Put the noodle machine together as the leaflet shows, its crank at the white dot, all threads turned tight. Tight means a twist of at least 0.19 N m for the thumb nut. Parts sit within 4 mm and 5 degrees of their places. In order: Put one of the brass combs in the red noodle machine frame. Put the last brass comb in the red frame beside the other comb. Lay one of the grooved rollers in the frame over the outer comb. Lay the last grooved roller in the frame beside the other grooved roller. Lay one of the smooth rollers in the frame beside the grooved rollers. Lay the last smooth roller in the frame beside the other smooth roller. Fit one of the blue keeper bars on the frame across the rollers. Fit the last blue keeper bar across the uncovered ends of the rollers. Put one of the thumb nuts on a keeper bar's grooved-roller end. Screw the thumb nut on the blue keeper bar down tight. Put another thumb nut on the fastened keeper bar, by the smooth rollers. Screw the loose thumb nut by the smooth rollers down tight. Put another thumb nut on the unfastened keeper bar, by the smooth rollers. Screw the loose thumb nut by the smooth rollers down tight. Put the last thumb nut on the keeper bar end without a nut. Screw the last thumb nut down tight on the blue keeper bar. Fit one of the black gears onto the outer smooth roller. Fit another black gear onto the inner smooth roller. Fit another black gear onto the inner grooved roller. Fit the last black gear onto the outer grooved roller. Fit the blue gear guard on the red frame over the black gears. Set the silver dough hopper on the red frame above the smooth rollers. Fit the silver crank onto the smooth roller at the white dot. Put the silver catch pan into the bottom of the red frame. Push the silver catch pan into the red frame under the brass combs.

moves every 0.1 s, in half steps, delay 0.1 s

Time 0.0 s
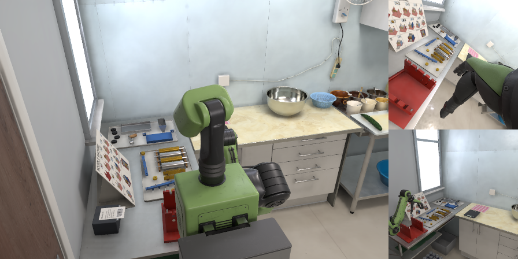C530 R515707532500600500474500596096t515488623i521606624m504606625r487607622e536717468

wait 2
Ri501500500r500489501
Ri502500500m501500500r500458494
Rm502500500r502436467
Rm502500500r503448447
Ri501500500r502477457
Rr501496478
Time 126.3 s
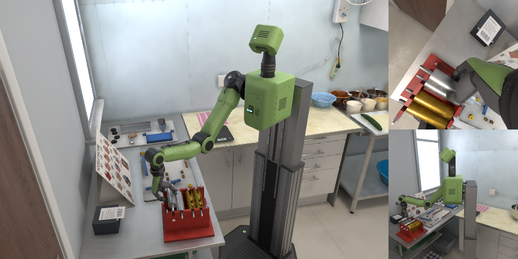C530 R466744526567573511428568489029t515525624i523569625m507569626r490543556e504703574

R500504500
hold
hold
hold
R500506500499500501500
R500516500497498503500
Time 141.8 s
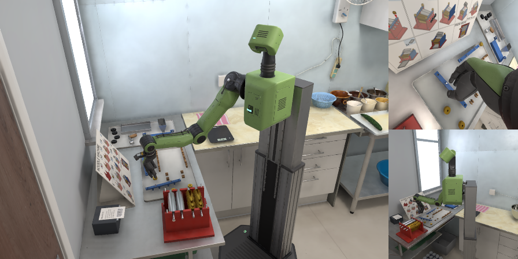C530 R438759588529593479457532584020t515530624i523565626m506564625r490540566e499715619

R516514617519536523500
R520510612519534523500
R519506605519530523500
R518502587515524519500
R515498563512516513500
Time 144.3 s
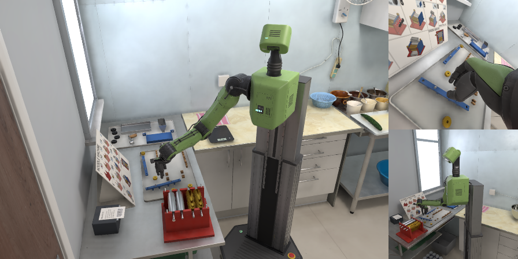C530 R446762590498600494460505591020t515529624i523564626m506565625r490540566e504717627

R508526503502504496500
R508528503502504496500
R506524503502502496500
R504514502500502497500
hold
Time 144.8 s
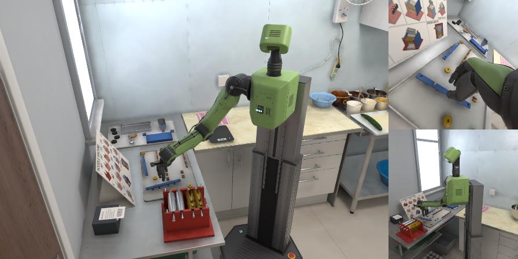C530 R448768590502600494463506593020t515529624i523564626m506565625r490540566e505718626

R500500500
hold
R500502500
R500514500
R500528500499498499500
R501534499496498498500
R501532499
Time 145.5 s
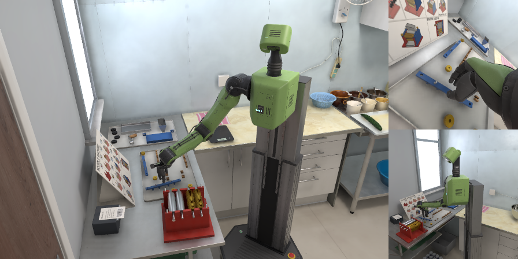C530 R448772590503600493462507592020t515529624i523564626m506565625r490540566e506719625

R500528500499502499500
R500524500499502499500
R500514500
hold
hold
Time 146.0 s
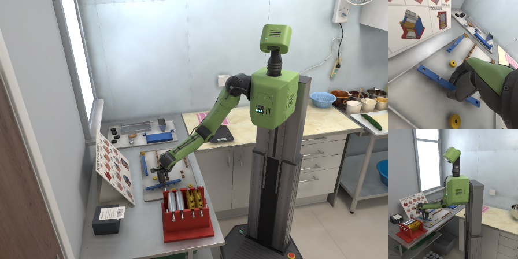C530 R448779590503600492463509592020t515529624i523564626m506565625r490540566e507719624

hold
hold
R499500499
hold
R499500499
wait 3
R503498500t500504500i500495500m500496500
Rt500505500i500494500m500495500
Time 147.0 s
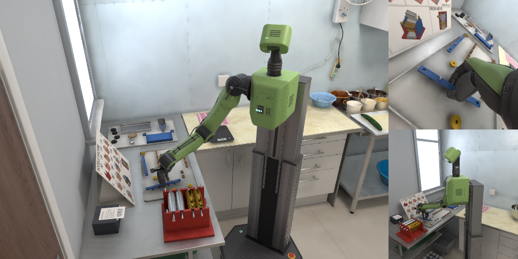C530 R448778590503600492463509592020t515529624i523564626m506565625r490540566e507719624

Ri500493500m500495500
Rt500499500i500498499m500495500
Rt500504499i500496499m500498499
R501500499500498500500t501509497i499495498m500497498r500500498
Rt501514496i499494498m500497498r500500497
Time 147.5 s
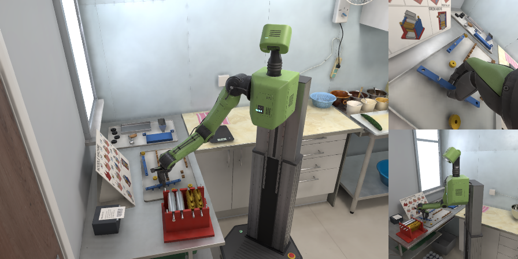C530 R448778590503600492463509592014t515531625i524560626m506560626r490540566e507719624

Rt501512497m500496498
R500500500i499493498m499495498r500500497
Rr500500497
hold
R500498500r500500497
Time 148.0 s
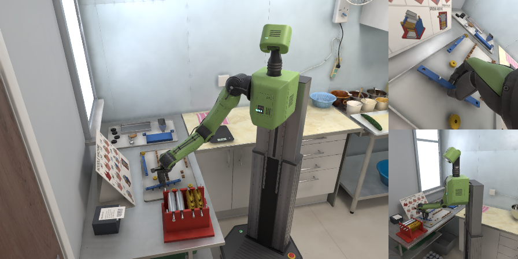C530 R448778590503600492462509592012t515533624i524560626m506560625r490540561e507719624

R501482499501500501500
R501464499
R499452499503498503500m500495498r500501498
R496444498501494507500
R479438498495478518500
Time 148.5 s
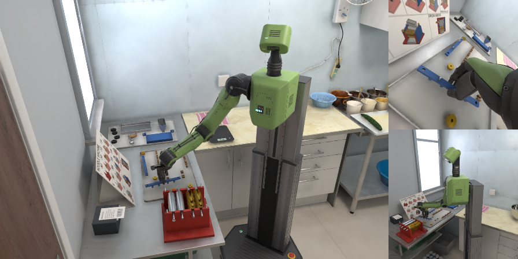C530 R448771590501600493461507592012t515533624i524560626m506560625r490541558e506718627

R463438493488460531500r500501499
R457442489483446538500
R458448484483438538500
R464450482487434536500r500501499
R470450479493430534500
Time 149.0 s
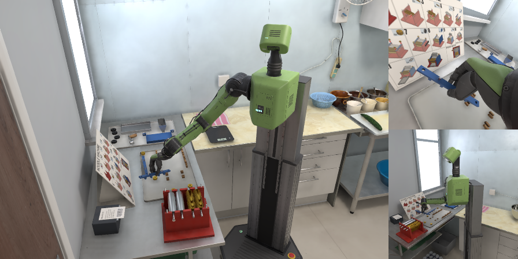C530 R437755587479595477424499565012t515533624i524559626m506560625r490542557e503708649

R475450477498428530500
R481450474500426527500
R487450471506426524500
R491452470511426520500
R496454466514424517500
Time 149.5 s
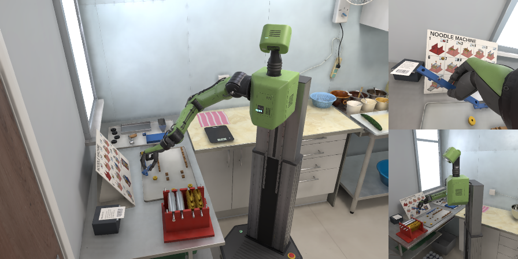C530 R431742580477590462403476504012t515533624i524559626m506560625r490543556e492683665

R498456463515424513500
R503454462518426511500
R506454462522426509500
R510454461524426508500
R513454458525428507500
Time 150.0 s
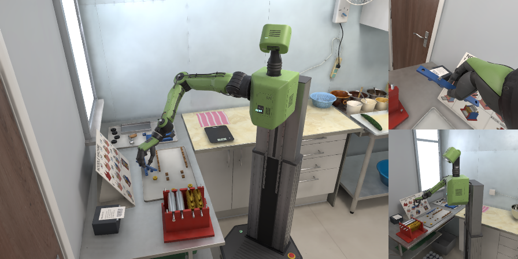C530 R433730570493594467428472436012t515533624i524559626m506560625r490543556e475648657

R515456461527430502500
R517458462528436501500
R515464469523450501500
R512472478517464501500
R507484490508480500500
